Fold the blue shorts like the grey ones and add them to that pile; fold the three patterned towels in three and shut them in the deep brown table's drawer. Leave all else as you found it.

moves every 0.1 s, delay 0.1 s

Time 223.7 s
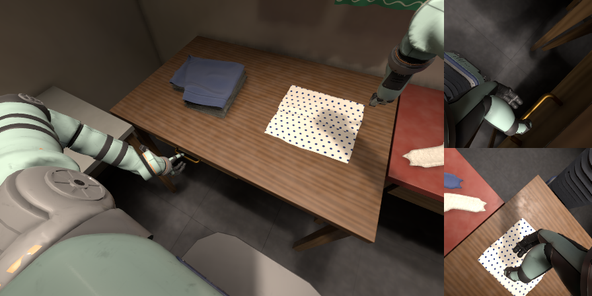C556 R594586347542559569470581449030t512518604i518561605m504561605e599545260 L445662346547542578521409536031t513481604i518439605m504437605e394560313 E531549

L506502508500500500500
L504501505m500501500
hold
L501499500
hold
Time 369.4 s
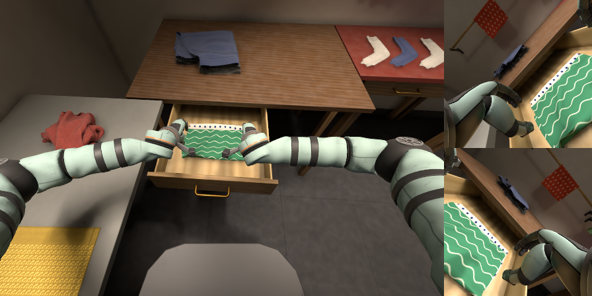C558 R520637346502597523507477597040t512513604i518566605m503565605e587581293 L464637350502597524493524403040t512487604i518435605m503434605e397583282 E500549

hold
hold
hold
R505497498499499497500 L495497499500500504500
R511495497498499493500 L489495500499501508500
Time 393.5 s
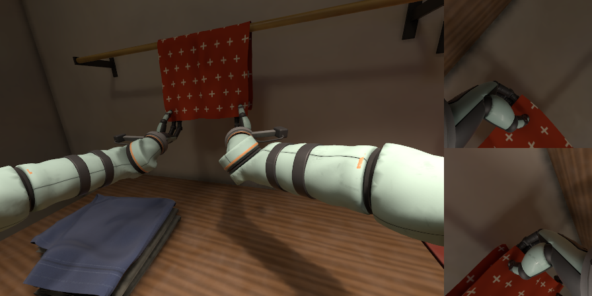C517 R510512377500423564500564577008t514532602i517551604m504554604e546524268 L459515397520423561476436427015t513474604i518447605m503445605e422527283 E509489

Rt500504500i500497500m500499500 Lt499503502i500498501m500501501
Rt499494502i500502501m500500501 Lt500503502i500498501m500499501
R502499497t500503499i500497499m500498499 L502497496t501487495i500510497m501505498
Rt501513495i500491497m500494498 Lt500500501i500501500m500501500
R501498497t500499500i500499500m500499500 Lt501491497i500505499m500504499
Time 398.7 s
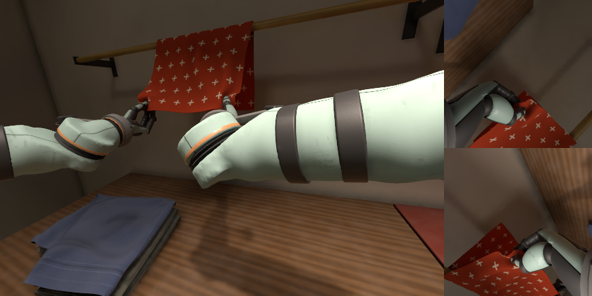C517 R501504351501432573502573568000t514541601i518546605m506545604e555506259 L451504372520432570481427435000t514460602i517454604m505456603e401509263 E509489

hold
hold
R500495497 L501494497
R500488496501500501500e501503504 L501488496e501498502
R501481495e503500505 L501481495501500500500e500493502
R502477495501500500500e501493502 L501475495e502487501
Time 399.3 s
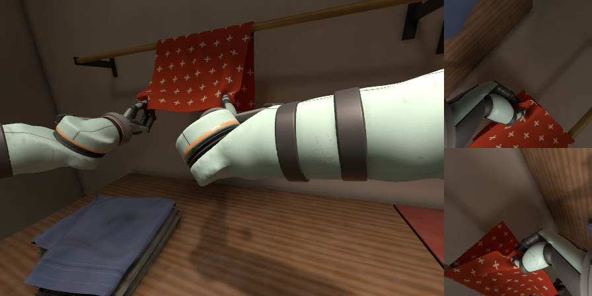C517 R500503351502432573501573568000t514541601i518546605m506545604e555507260 L451503372520432570481427435000t514460602i517454604m505456603e401510263 E509489

R501474495e498491500 L500472495e504484501
R501472497e497491499 L501471497e506483501
R501476499e496490498 L501475499500500500500e507483501
R501481500e495489498 L501481499e506485501
R501481499501500500500e494488497 L501481499e506485501
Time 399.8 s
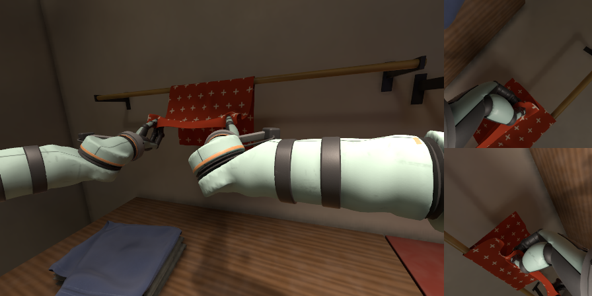C512 R503507361502431572502572569000t514541601i518546605m506545604e557518269 L453507382521431569480428434000t514460602i517454604m505456603e403518273 E509489

R501479498e494487496 L501478498e507483501
R501479498e493486495 L501478498e507483501
R502477498e493486495 L502477498e509482501
R502478499e492487495 L501478499e509483500
R502482500e492488496 L501482499e508486501
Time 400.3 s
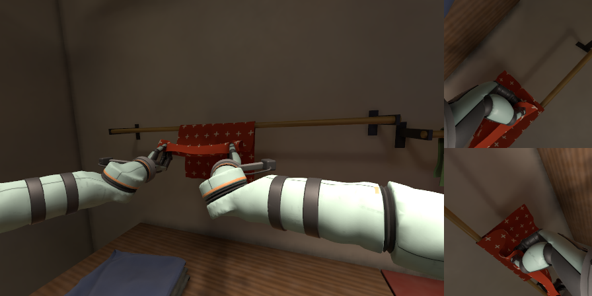C507 R505514373502430571502571570000t514541601i518546605m506545604e556528277 L455514394521431569480428434000t514460602i517454604m505456603e407526284 E509489

R501482500499500500500e492489496 L501482500e508486501
R501480499e491487494 L501479500e509484500
R501479498e490486494 L501478498e510484500
R502481498e491489495 L501481498e509487500
R502482499e491490495 L502482500e510488501
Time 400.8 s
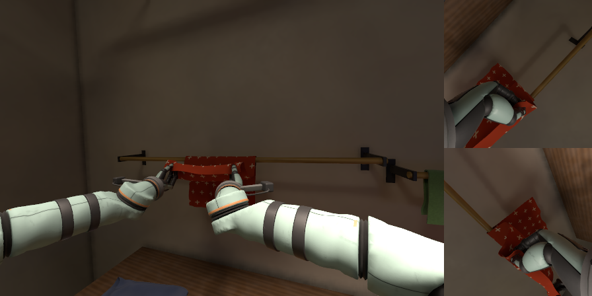C503 R507520383503431572503572569000t514541601i518546605m506545604e554534283 L457520404521431569480428434000t514460602i517454604m505456603e412531292 E509489

R502481501e489489494 L501481501e511486501
R501483500499500500500e488490495 L502483500499500500500e511487500
R502486499e490493495 L502486499e510491501
R502492500e491498497 L502492500e508496502
R502498501e493503499 L502497501e507500503
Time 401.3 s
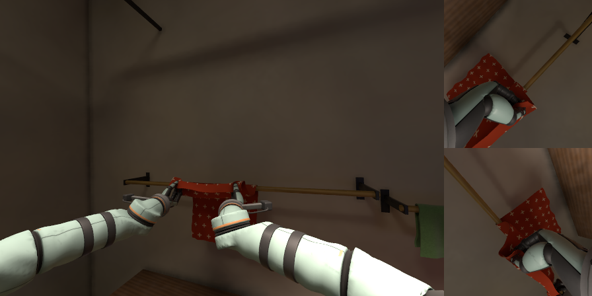C498 R509526394503431573503573569000t514541601i518546605m506545604e551545291 L459527415521431569479427434000t514460602i517454604m505457603e417540302 E509489

R502501500499500500500e497507501 L501501500499500501500e503503503
Re498503501 Le503502502
hold
L501495496
R501496496
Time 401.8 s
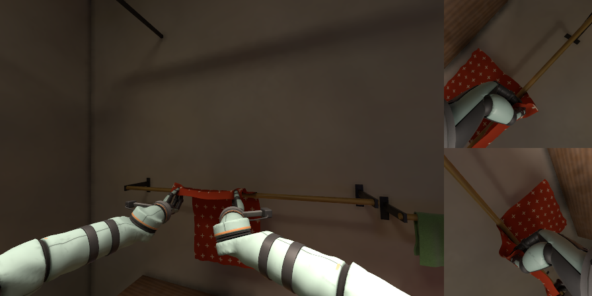C498 R509529396503432573503573568000t514541601i518546605m506545604e551548291 L460530418522432570480426435000t514460602i517454604m505457603e418542303 E509489

B498500498
B490503491
B476507479
B463511468
B453514459
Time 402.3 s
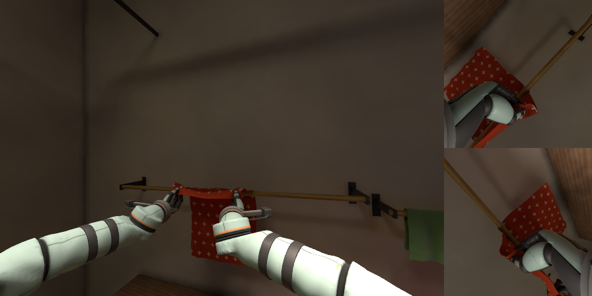C498 R509530395503432574503574567000t514541601i518546605m506545604e550547289 L460530417522433571480426436000t514460602i517454604m505457603e417542300 E509489

Rm499489494 B448516454
B448516454
B452515458
Rm497489494 B461512466
B474508476
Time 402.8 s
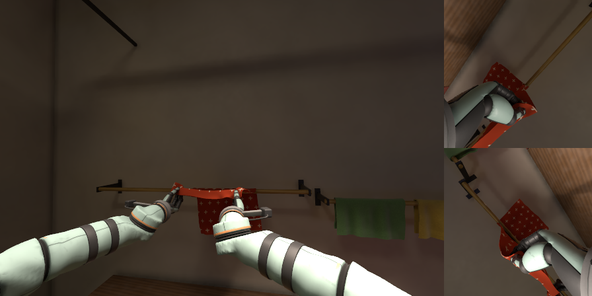C498 R509528396503431573503573568000t514541601i519546605m507545605e550548294 L460528418522432570480427435000t514460602i517454604m505457603e418543306 E509489

B488503489
hold
Rt504526484
hold
hold
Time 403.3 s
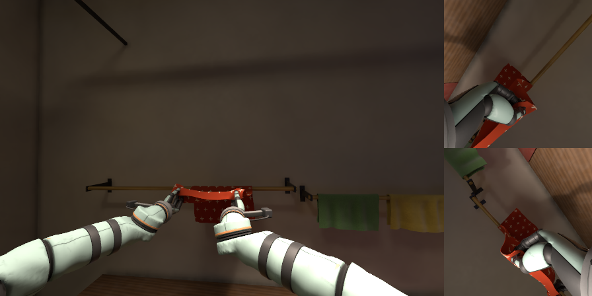C498 R510529397503432573503574568000t513541601i518546605m503544604e550548291 L460530418522432570480426435000t514460602i517454604m505457603e419543304 E509489

Rm501490494
Rt504526483i498477487
hold
hold
hold
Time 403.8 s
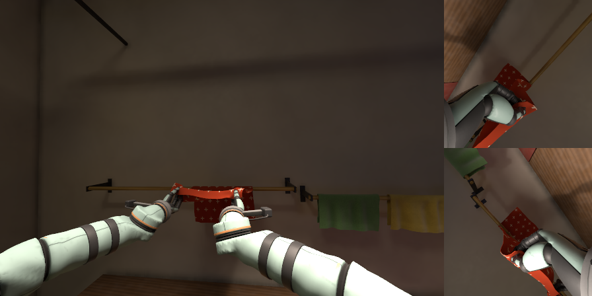C498 R509528396503432573503573568000t513542602i518546605m505544604e551548292 L460529418522432570480427435000t514460602i517454604m505457603e418542304 E509489

hold
hold
hold
hold
L501498498
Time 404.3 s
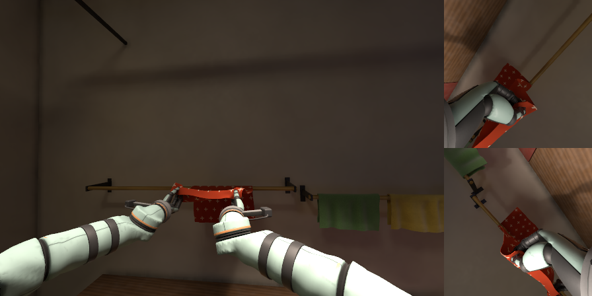C498 R509529396503432573503573568000t513542602i518546605m505544604e551548292 L460529417522432570480427435000t514460602i517454604m505457603e418542304 E509489

hold
hold
hold
hold
hold
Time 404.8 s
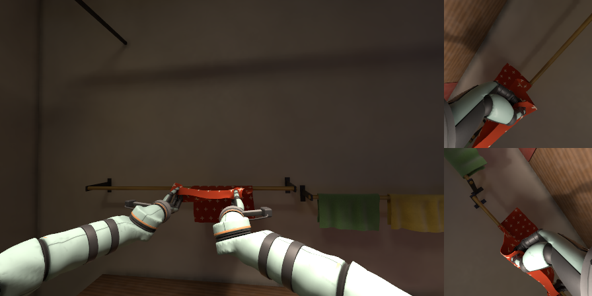C498 R509529396503432573503573568000t513542602i518546605m505544604e551548292 L460529417522432570480427435000t514460602i517454604m505457603e418542303 E509489

hold
hold
hold
R501498497
L501498497
R502498493 L501497492
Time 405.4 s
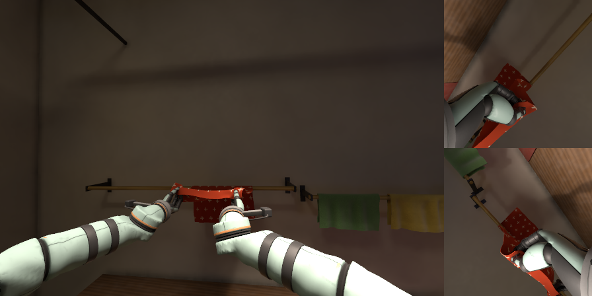C498 R509529396503432573503573568000t513542602i518546605m505544604e551548292 L460529417522432570480427435000t514460602i517454604m505457603e418542304 E509489

R502498489 L501497485
R504497484 L501496477
R504496479499500500500 L501496471499499500500
R505496476 L502496469
R506497476499500500500 L503495469499500501500
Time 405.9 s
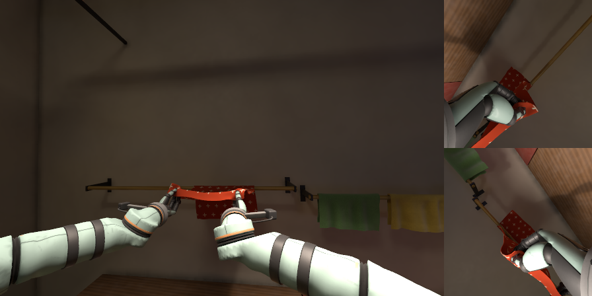C498 R510528389502433574503574567000t513542602i518546605m505544604e558547292 L460529407521433571481426436000t514460602i517454604m505457603e411538299 E509489

R507497478 L504496470499500501500
R508498479 L505497471
R508498478499500501500 L506497471499499500500
R509497478 L506497471
R510498478 L507497471
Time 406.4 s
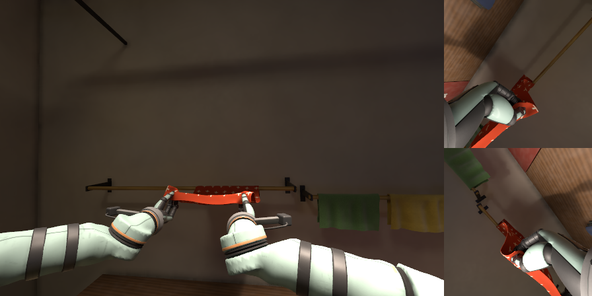C498 R514528377503434575502575566000t513542602i518546605m505544604e569547291 L461528391520434573482425437000t514460602i517454604m505457603e402533291 E509489

R510498478499500500500 L508497472500500501500
R511498478 L508497473499500501500
R511498479e517497494 L509497474499499500500
R511497479 L509498474e499492494
R512498478499500501500 L509497474499500500500e499493494
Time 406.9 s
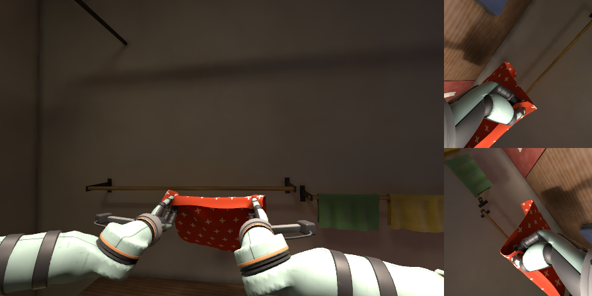C498 R519528366502435576503576565000t513542602i518546605m505544604e579546288 L465528377520436574483424438000t514460602i517454604m505457603e398530286 E509489

R512498478498500501500 L510498474
R513499479 L511499475499499501500
R515500479499501500500 L512499476499499501500
R517500479498501500500 L515500476498500500500
R518500479498500500500 L517501476498500500500
